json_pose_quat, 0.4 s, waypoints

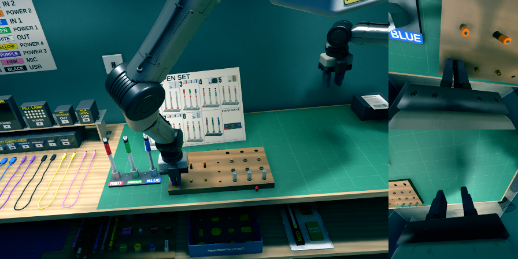R 210 -260 249, 0 0 -100, -39 -92 0, 32. L 284 357 39, 0 0 -100, -47 -88 0, 7. Base. Camera -465 608 770, 75 -34 -56, -47 -88 -9
{"right": {"position": [0.210, -0.260, 0.249], "rotation": [0.000, 0.980, -0.199, 0.000], "gripper": 0.032}, "left": {"position": [0.284, 0.357, 0.039], "rotation": [0.000, 0.970, -0.241, 0.001], "gripper": 0.007}, "base": [0.000, 0.000, 0.000]}

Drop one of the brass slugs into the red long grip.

{"left": {"position": [0.284, 0.357, 0.042], "rotation": [0.000, 0.971, -0.241, 0.000], "gripper": 0.004}}
